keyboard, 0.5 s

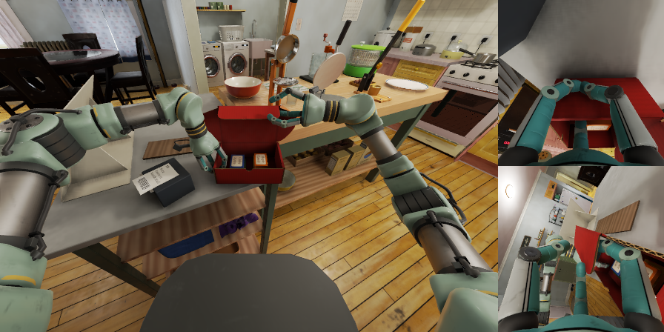R 77 221 510, -95 9 29, 5 99 -14, 39, tips 0 -28 147, 24 13 146, -24 14 146. L -121 411 441, 21 98 1, -48 10 87, 3, tips 0 4 144, 6 -3 146, -15 -9 146. Base. Head 0 42. Camera 1284, 0 67 74, 100 0 0

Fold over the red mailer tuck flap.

R> d1 r7 w5 k19 e2 j6 z4 index 1 1 0 L> z28
